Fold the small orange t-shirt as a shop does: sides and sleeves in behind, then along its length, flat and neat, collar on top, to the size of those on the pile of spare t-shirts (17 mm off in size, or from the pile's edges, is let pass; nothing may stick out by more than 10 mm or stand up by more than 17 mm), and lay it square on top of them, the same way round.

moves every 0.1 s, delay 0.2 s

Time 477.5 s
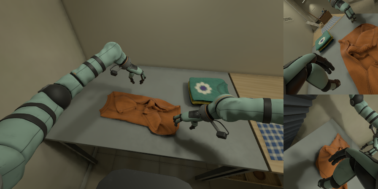C552 R546634311500600500405500530052t512507605i518572605m503572605e622554270 L492624370500600500400500496026t512480604i518441605m503441605e429581311 E508546

R507509498t500497500i500503500m500503500
R506509498t500492500i500508500m500508500
R505509498t500497500i500504500m500504500
R504507498t500492500i500508500m500508500
R503505499t500496500i500503500m500504500
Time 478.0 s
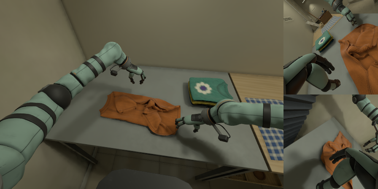C552 R550640310500600500405500530070t512498605i518581606m503580606e623558268 L492624370500600500400500496026t512480604i518441605m503441605e429581311 E508546

R502504499t501492498i500507498m500508499
R501502499m500506500
hold
hold
hold
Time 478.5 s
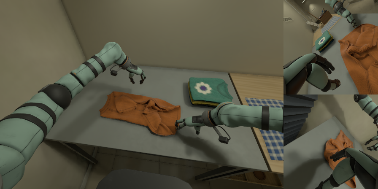C552 R552643310500600500405500530081t513490603i518585605m503589605e623559268 L492624370500600500400500496026t512480604i518441605m503441605e429581311 E508546

Rm500499500
Ri499504499m500485499
Ri497504498m501461488
Ri496503499m502451468
Ri496501499m502464462
Rm501483472
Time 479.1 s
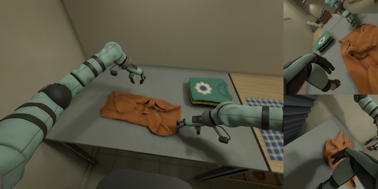C552 R552643310500600500405500530069t513489603i515589604m504553595e623559268 L492624370500600500400500496026t512480604i518441605m503441605e429581311 E508546

hold
Rm500498494
Rm500499495
Rm500500496
hold
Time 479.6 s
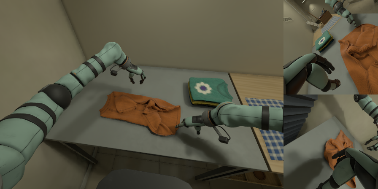C552 R552643310500600500405500530061t513489603i513589604m505536564e623559268 L492624370500600500400500496026t512480604i518441605m503441605e429581311 E508546

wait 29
R498496499t499503501i500497501
R497492500
R495487501500499500500i500498501
R493483501500497500500t500503501i500498501
R491480502500497500500
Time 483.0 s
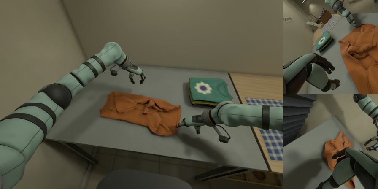C552 R551641311500600500404500530058t513491604i513587604m505537562e623558268 L492624370500600500400500496026t512480604i518441605m503441605e429581311 E508546

R490481503500497500500t500504501i500496501
R488484504500497500500t500509502i500490502m500500499
R487488504500497500500t500502500i500499500m501500500
R486492505500497500500t500502499i500498499
R484495505t500500499i500499499
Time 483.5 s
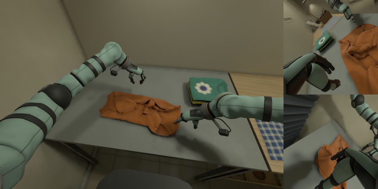C552 R546632313500600500403500524048t513498605i513580606m505537562e621554272 L492624370500600500400500496026t512480604i518441605m503441605e430581311 E508546

R482495506500498500500t500502499e488500515
R481495506500497500500t500504501i500496501m499500500e486500516
R479496506500497500500t500517500i500483500m499500498e486502515
R478496506500498500500t500504500i500496500m499500500e485503515
R478496506500498500500e484503515
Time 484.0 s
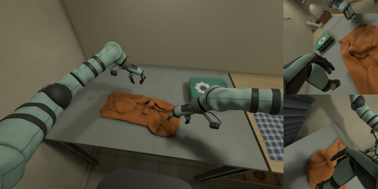C552 R536630317500600500402500519044t513501605i513577606m505537562e614554280 L492624370500600500400500496026t512480604i518441605m503441605e430581311 E508546

R478496507501497501500t500499499i500502499m500500501e483503515
R478497506501497501500
R478497506500498500500i500496500
R478497507500498500500t500504500i500497500
R478498506501497500500t500509500i500490500m500500499
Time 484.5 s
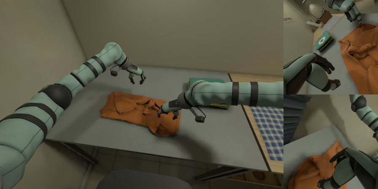C552 R524629321500600500401500514034t513507604i513570605m505537562e605556288 L492624370500600500400500496026t512480604i518441605m503441605e430581311 E508546

R479498505501497500500t500502500i500498500m501500500
R480498505500498500500t500504500i500496500
R479501506500498500500t500503500i500496500
R478504506501497500500t501513498i501486497m500500498
R479507506501497500500t500503500i500498500m499500500
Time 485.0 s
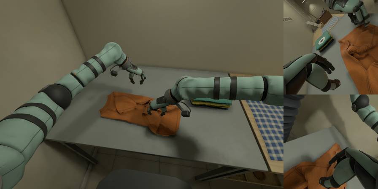C552 R513629325500600499400500510025t513513604i513564605m506537562e595558294 L493624370500600500400500496026t512480604i518441605m503441605e430581311 E508546

R480510505501497500500t500506499i500495499
R485512503501497501500t501514497i502487497m500500499
R491513502500498501500t500501500i500499500m500500501
R496514501t501509498i501492498m500500499
R499515499t499492502i498510502m500500502
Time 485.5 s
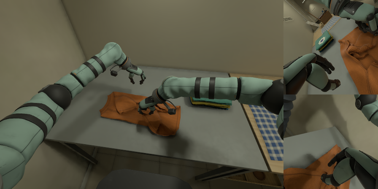C552 R503635328500600499400500504005t514526603i514550603m505537561e585565297 L493624370500600500400500496026t512480604i518441605m503441605e430581310 E508546

R500514498501500500500m500500501
R500512498
R500509499
R500505499
R501502499
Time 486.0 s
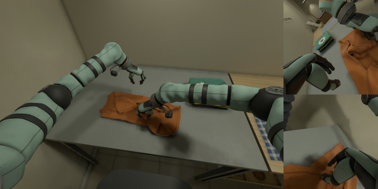C552 R502643328500600500400500503015t513520604i513559605m505536562e583571296 L493624370500600500400500496026t512480604i518441605m503441605e430581311 E508546

hold
hold
hold
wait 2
R501498499e499498502
hold
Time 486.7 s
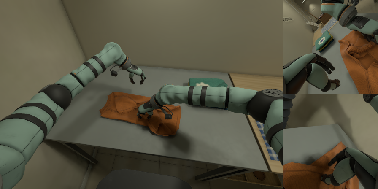C552 R502644328500600500400500503016t513519604i513559605m505536562e583572296 L493624370500600500400500496026t512480604i518441605m503441605e430581311 E508546

hold
L500498499
hold
Rt500502500i500498500
R501499498t501507499i501495499
R501500498t502519495i503483495m500500498
R501500499t503531488i504472488m500500497
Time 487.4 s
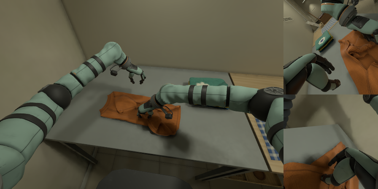C552 R502644328500600500400500503014t513521604i513557605m505536562e583571296 L493624370500600500400500496026t512480604i518441605m503441605e430581310 E508546

R501500499500499499500t504532483i505470484
Rt503523487i503480488m500500497
R502499498i503480489m500500497
Rt505521488
R502498499t507522488i504480488m500500497
